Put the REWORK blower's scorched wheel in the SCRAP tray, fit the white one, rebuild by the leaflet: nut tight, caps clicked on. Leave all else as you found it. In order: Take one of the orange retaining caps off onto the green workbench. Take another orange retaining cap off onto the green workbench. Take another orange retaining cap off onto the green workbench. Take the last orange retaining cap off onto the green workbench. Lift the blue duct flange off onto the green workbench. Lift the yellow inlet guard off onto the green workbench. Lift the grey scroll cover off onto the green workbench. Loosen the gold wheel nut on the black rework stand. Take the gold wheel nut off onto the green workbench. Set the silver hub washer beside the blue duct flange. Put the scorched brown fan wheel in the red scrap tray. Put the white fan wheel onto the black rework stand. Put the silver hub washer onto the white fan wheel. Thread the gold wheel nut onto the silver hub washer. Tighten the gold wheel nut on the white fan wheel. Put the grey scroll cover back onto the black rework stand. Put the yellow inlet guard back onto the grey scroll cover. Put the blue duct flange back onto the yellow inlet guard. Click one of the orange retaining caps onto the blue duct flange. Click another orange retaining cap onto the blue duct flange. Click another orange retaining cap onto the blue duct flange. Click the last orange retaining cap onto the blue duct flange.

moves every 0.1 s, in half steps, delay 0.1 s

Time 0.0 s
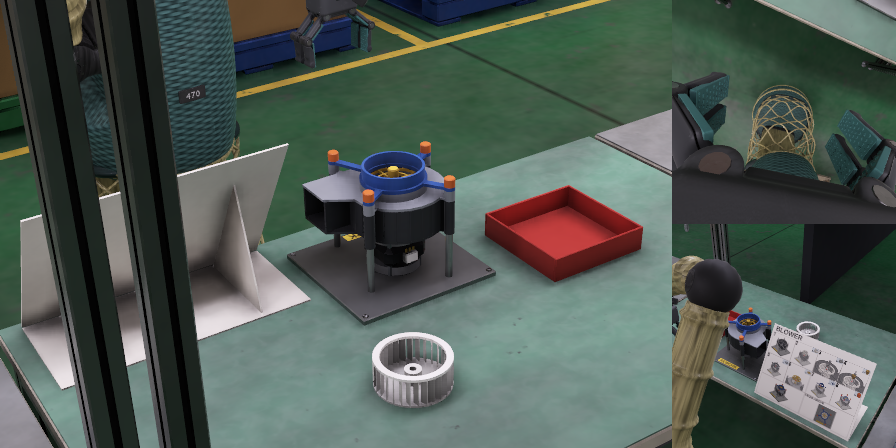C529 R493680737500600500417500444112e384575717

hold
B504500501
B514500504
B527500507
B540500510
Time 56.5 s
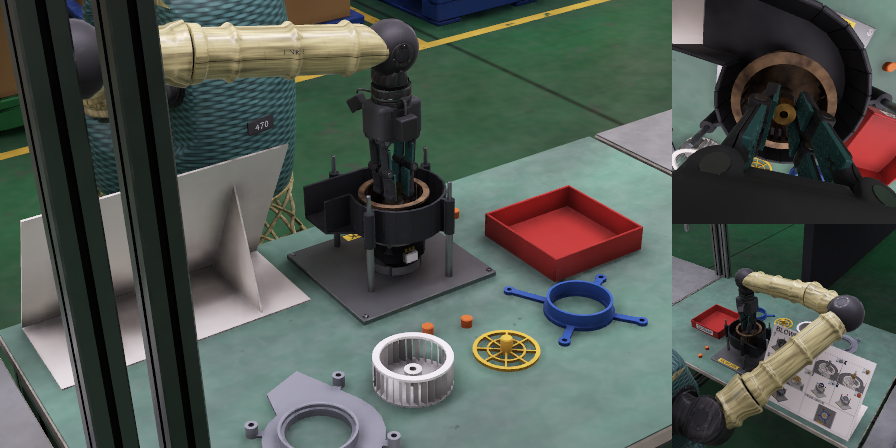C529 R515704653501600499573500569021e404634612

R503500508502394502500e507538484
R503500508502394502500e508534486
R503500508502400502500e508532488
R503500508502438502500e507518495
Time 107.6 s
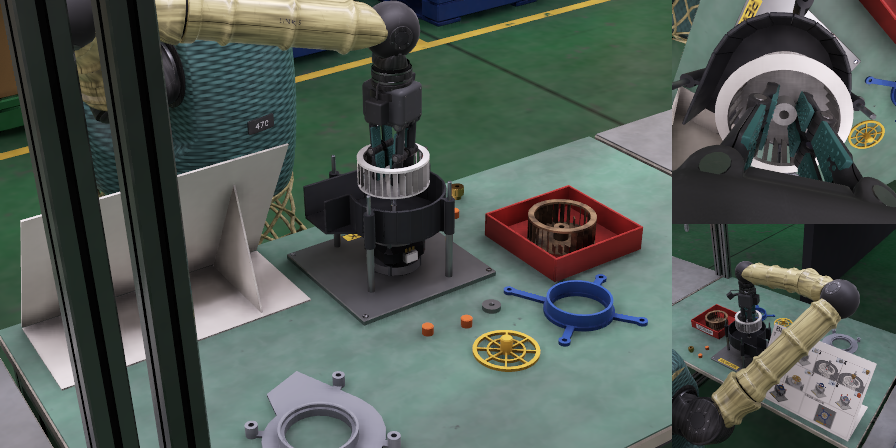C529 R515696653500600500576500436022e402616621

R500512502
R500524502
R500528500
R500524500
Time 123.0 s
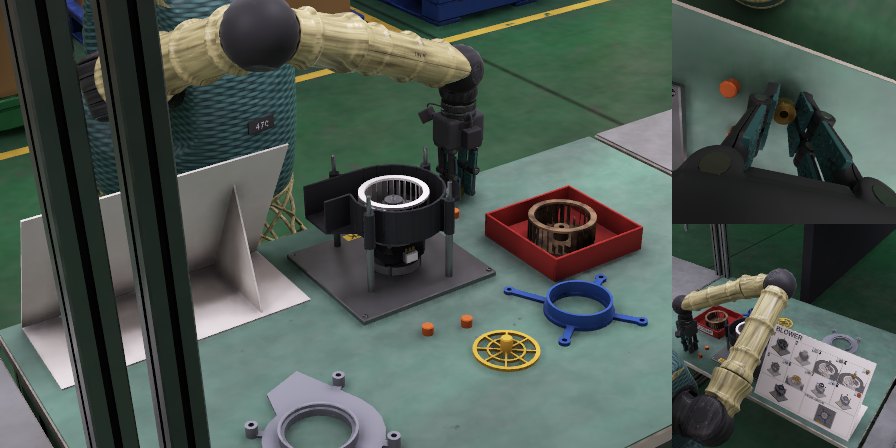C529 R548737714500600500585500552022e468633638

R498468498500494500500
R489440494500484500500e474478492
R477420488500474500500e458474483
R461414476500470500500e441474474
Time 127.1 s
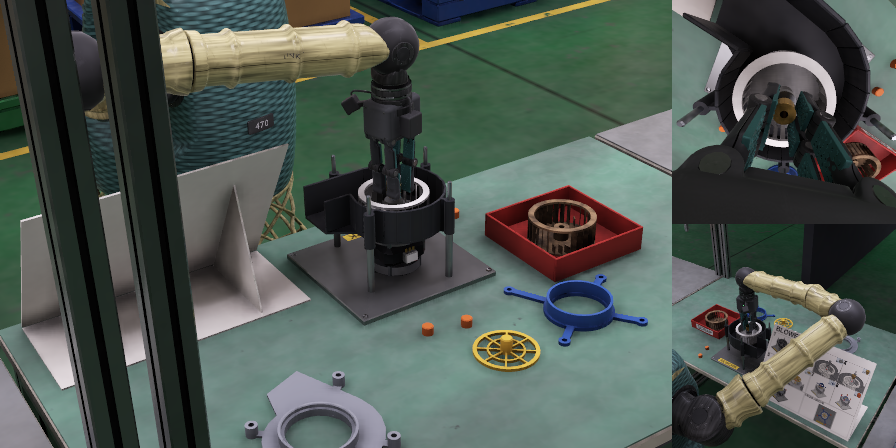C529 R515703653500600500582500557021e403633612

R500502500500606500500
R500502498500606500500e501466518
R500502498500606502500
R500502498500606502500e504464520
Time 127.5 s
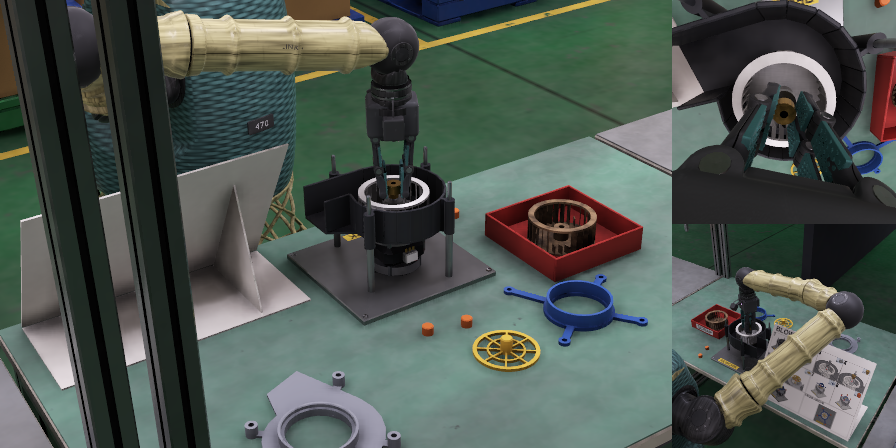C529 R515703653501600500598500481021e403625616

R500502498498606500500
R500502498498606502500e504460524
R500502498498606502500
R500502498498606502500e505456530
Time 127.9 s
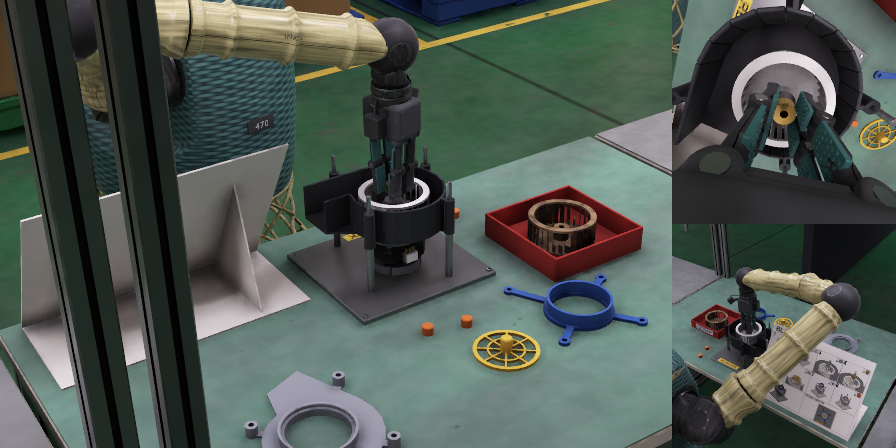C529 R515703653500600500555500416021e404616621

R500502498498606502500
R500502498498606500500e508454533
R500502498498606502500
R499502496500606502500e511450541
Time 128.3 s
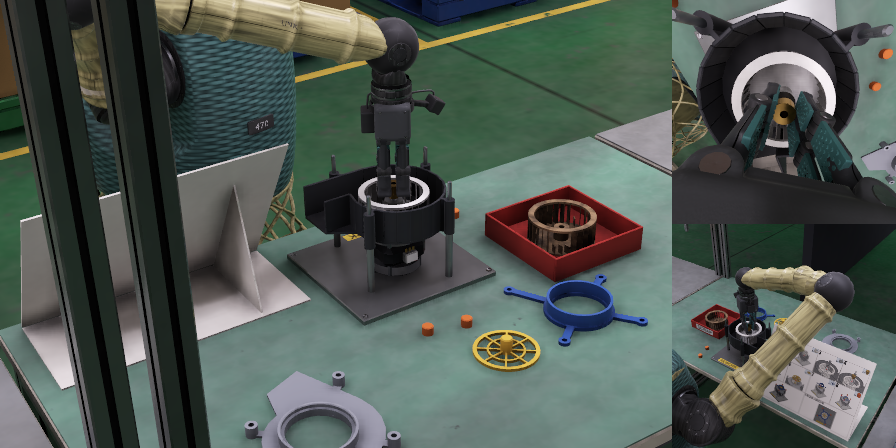C529 R516703653501600500478500402021e405606629

R499502496498606500500e512450545
R499502496498606500500
R499502496498606502500e518446554
R499502496498606502500
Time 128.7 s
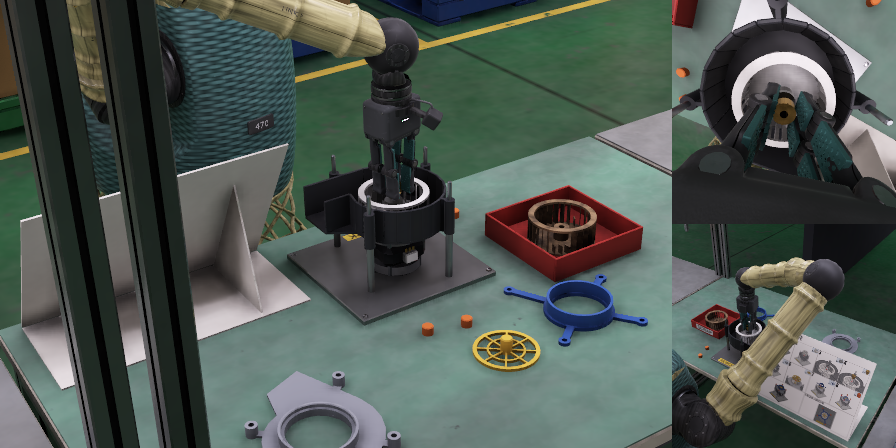C529 R516703653501600500415501448021e408595639

R499502496498606500500e523446561
R499502496498604500500
R497502496498606502500e531446574
R497502496498606502500
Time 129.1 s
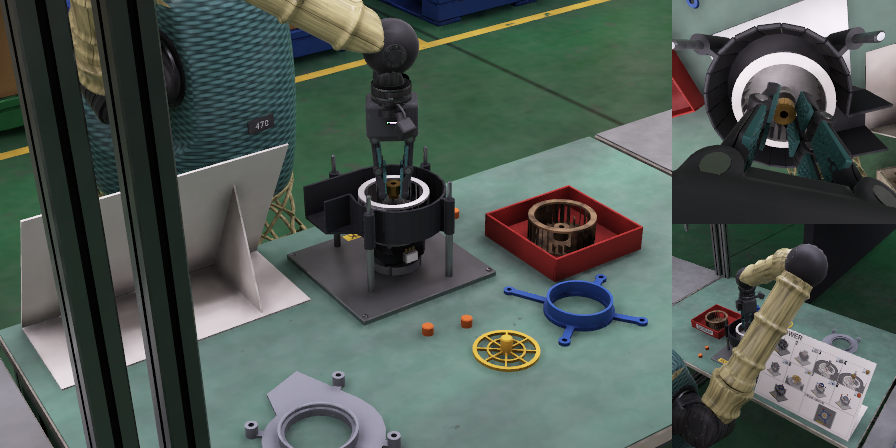C529 R516703653501600501403500524021e413584653

R497502494498606502500e537452583
R497502494498606502500e541456584
R497502494498606502500e546458587
R499502494496606503500e551462590
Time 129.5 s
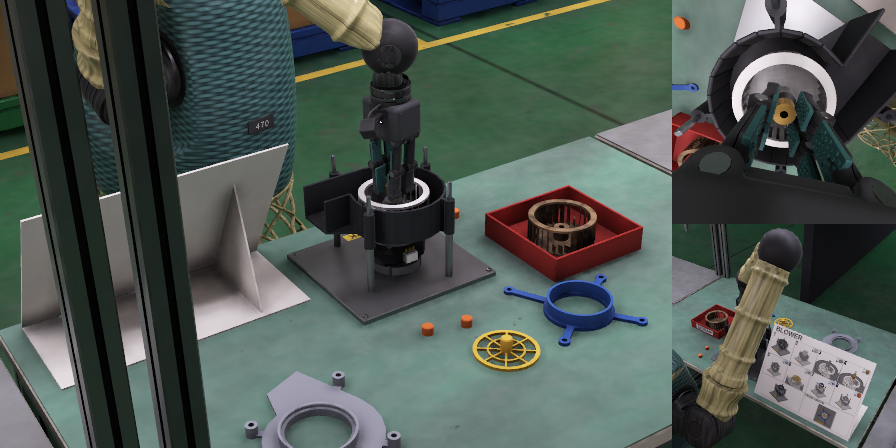C529 R516703653501600501450499586021e420574670

R499500494496598503500
R499500494498562502500
hold
hold
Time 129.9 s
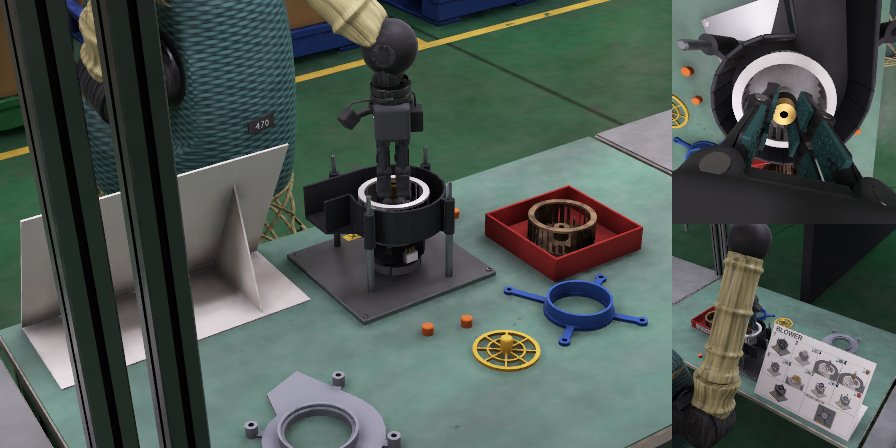C529 R516703653501600501505499600021e427570682

R497500492498500502513
hold
hold
R500500500
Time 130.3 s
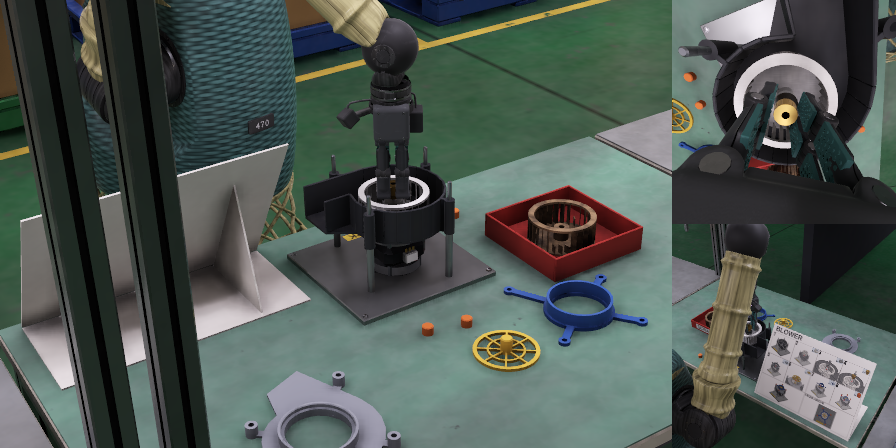C529 R515703652500600501506499600034e427570682

R503500504498490500500
R503500504500454500500e479512463
R500502502500416500500e460526426
R497502496500398500500
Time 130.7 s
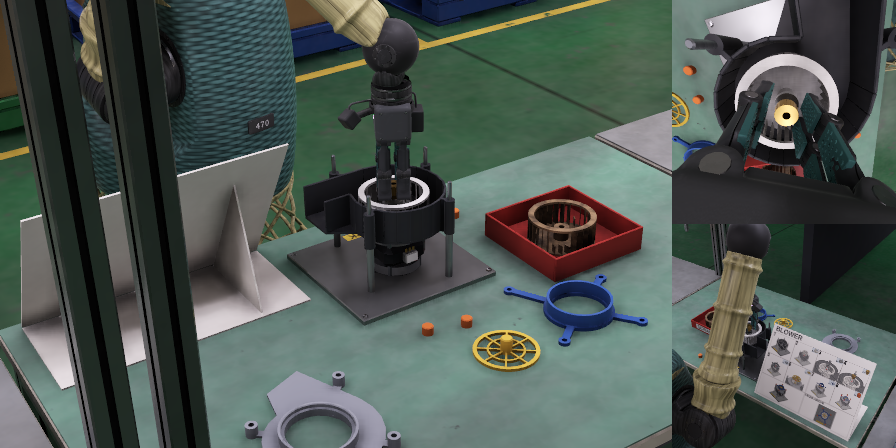C529 R516703653500600500482500598035e423573674

R498500500500396502500e458538414
R503498504500396502500
R502500502502394500500e465546417
R500502500502394500500e465552417
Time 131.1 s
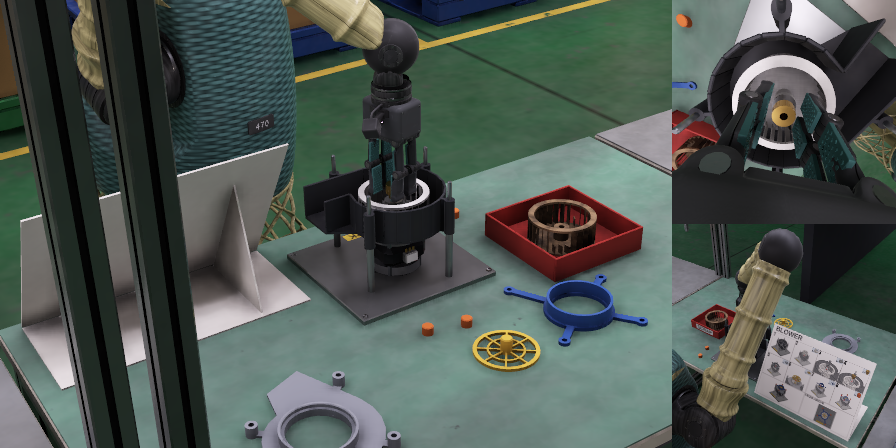C529 R516703653500600500417500556035e415582656

R500502500500396500500
R500500502500396500500e476554431
R501498504500396502500
R500502500502396502500e481556438
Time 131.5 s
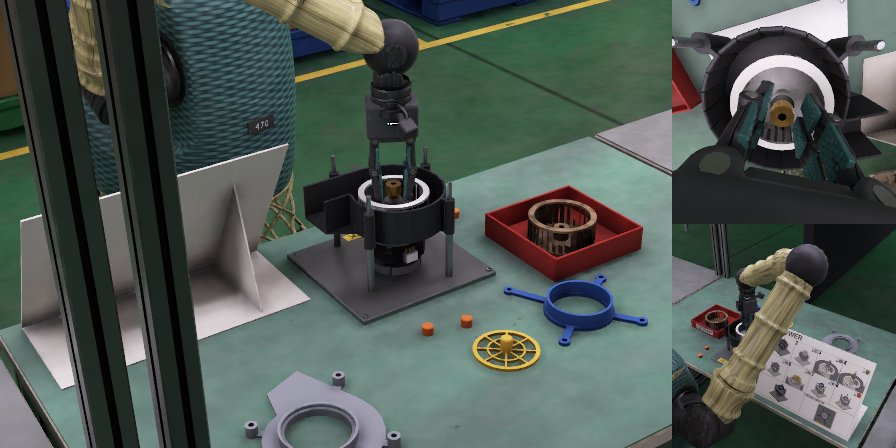C529 R515703653500600500402500480035e409593641

R502502500502394500500
R500500500500394500500e485556448
R500500502500396500500
R500500502500396500500e490552457
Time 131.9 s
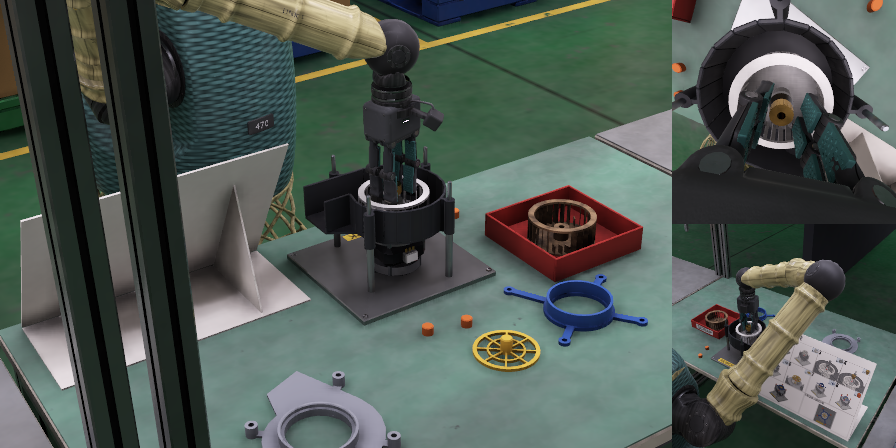C529 R515703652500600500446500416035e405604630

R500500502500394500500
R500500502500394500500e494550465
R500500502502396500500
R502502500502396502500e497546470
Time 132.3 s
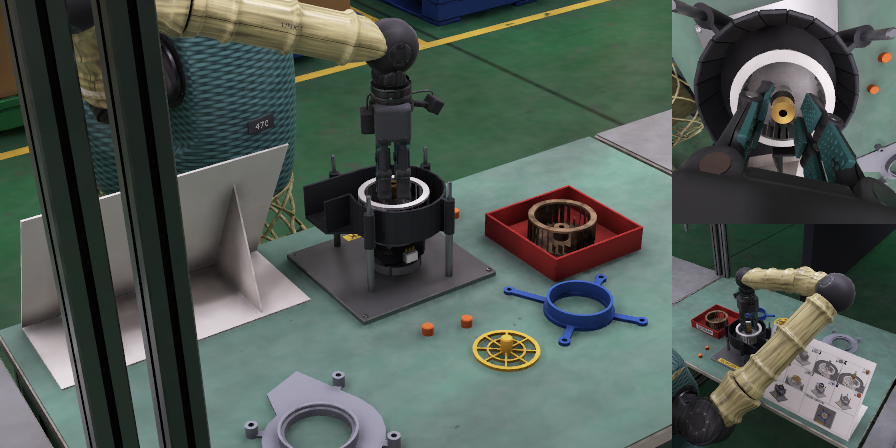C529 R515703653500600500522500402035e404615622

R502500500500394500500
R500500502500394500500e499542474
R500500502500394500500
R500502500500394500500e500542478
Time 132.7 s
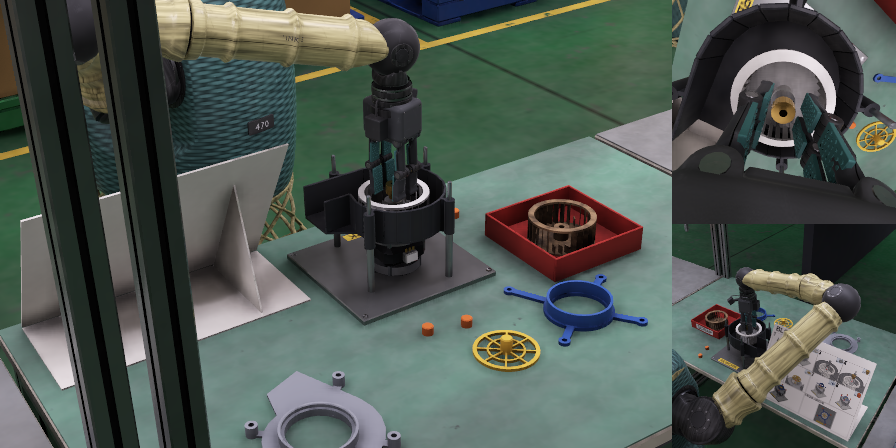C529 R515703652500600500585500448035e403624617

R500500502500396500500
R500500502500396500500e503540481
R500498502500394500500
R500502500502394500500e501538484
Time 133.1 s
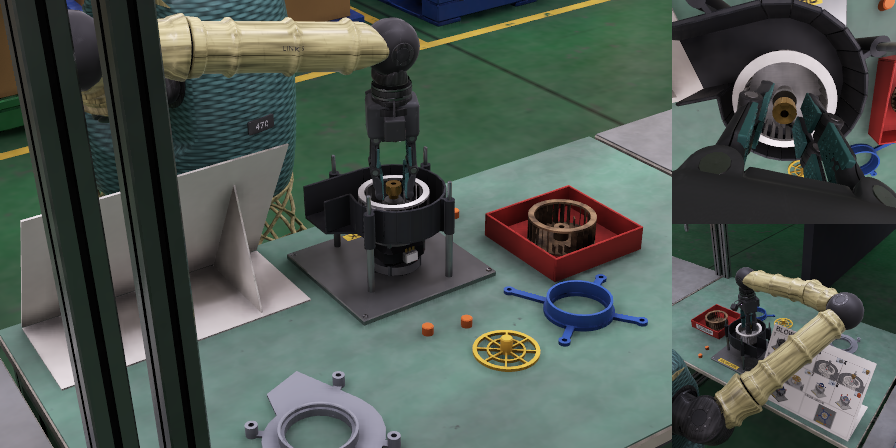C529 R515703652500600500599500514035e403630614

R500500502502396500500
R500500500500396500500e503536485
R502500502500394500500
R500500502500394500500e504534487
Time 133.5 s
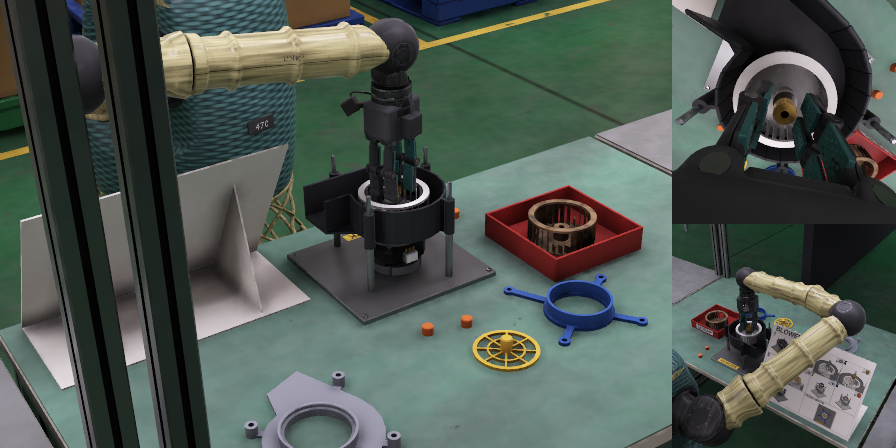C529 R515703652500600500551500586035e404639610

R500500502500402500500
R500500500500440500500
R502500500500478500500
R500500502
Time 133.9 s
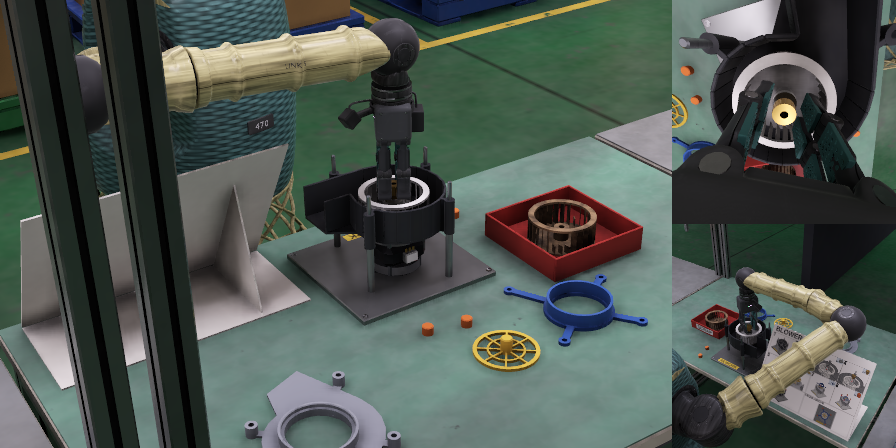C529 R515703652500600500496500600035e404643608

hold
R500500500500502500477
hold
hold
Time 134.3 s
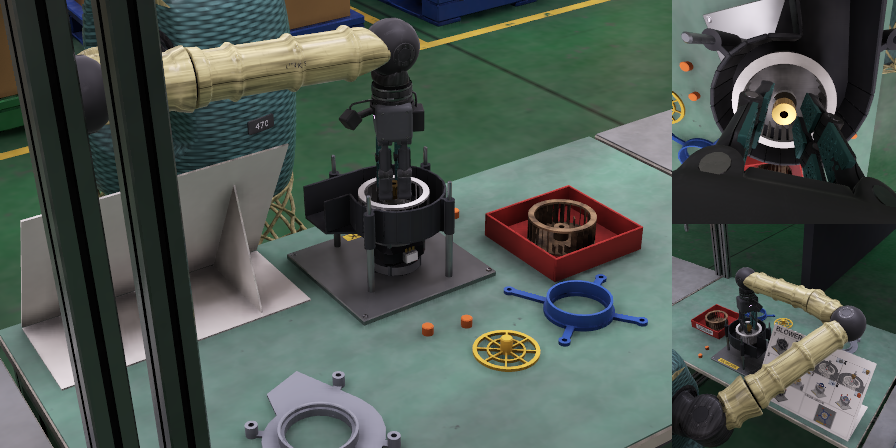C529 R515703652500600500496500600022e404643608

hold
R500498500500508500500
R500498500500544500500e498492502
R500500500500582500500
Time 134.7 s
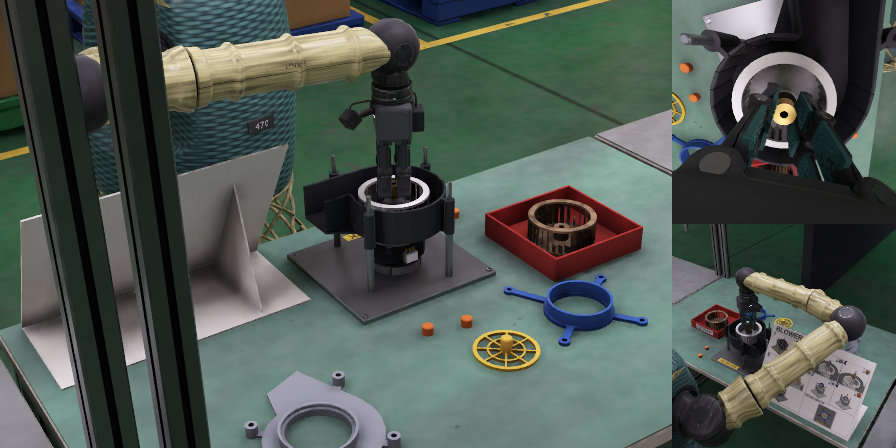C529 R515703652500600500498500600021e404643608

R500500500500602500500e498472511
R500500500500606500500
R500500500500606500500e498470513
R500500500500606500500
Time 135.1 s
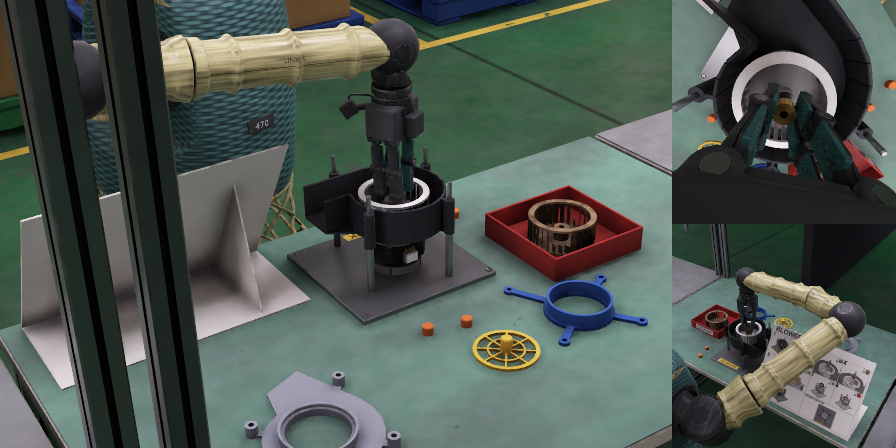C529 R515703653500600500570500571021e404636611

R500500500500606500500e501468516
R500500500500606500500
R500500500500606500500e501466518
R500500502498604502500
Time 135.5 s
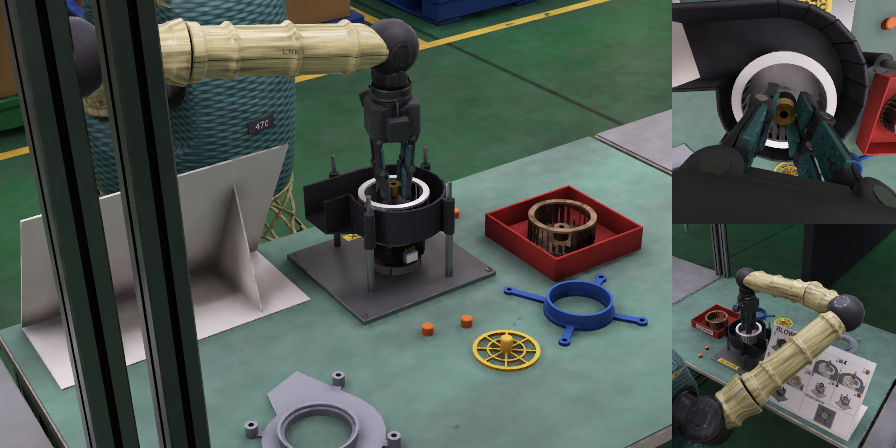C529 R515703653501600500600499499021e403628615

R500500502500604502500e504462520
R500500502500606500500e504464520
R500500500498606502500
R500500500500606502500e505458528
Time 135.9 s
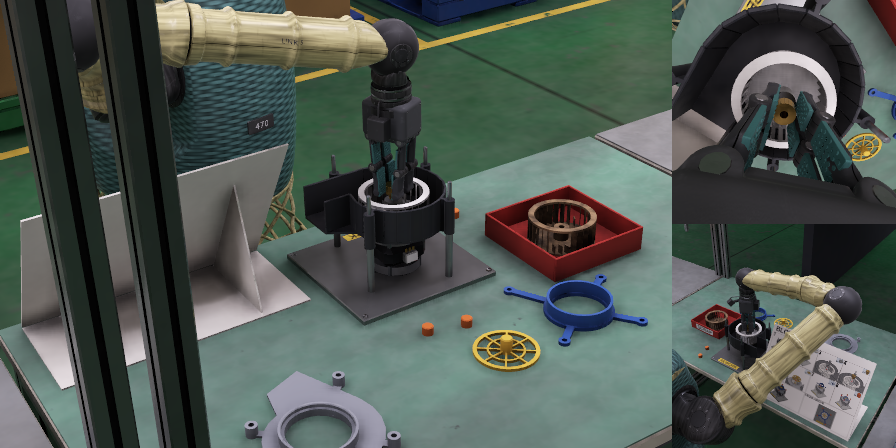C529 R515703653501600500569500428021e404619620

R500500502500604500500e505460528
R500500502500604502500e507456529
R500500500500606502500e510454533
R500500500500606502500e508454535
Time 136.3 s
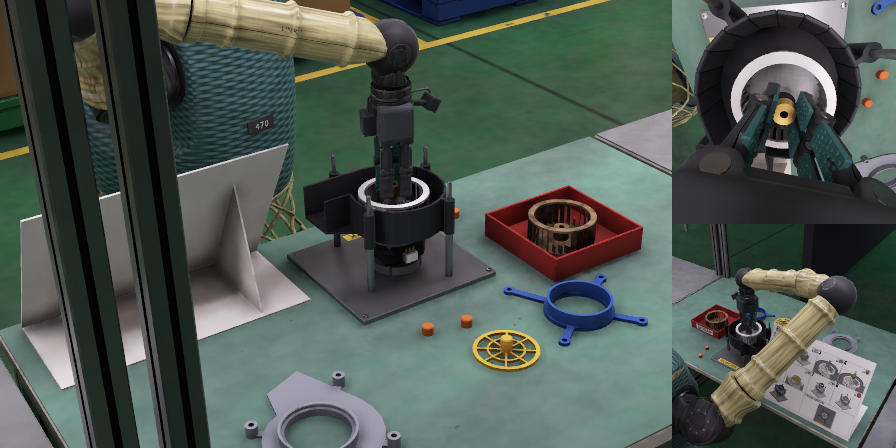C529 R515703653501600500497500400021e405610626

R500500500500606502500e511452539
R500500500500606500500e514450544
R500500502500606500500e514450546
R500498500500604502500
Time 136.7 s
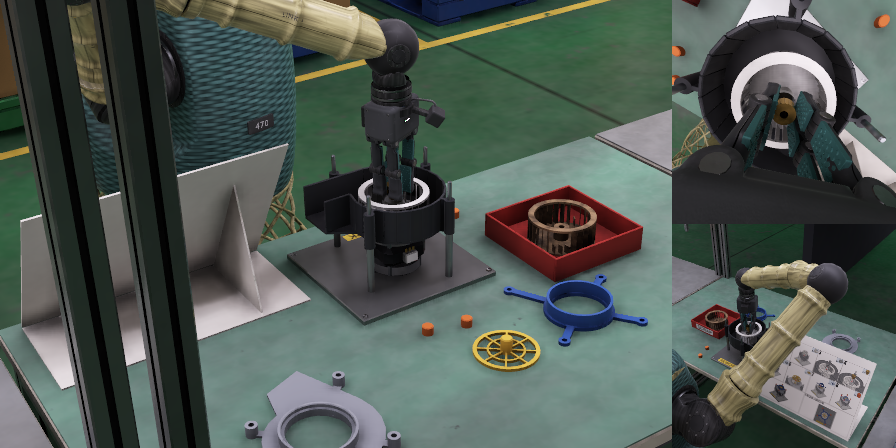C529 R516703653501600500434501425021e406601633

R500498500500604500500e520448555
R500498500498606500500e522450557
R500498500498606500500
R500498500498606500500e529448572
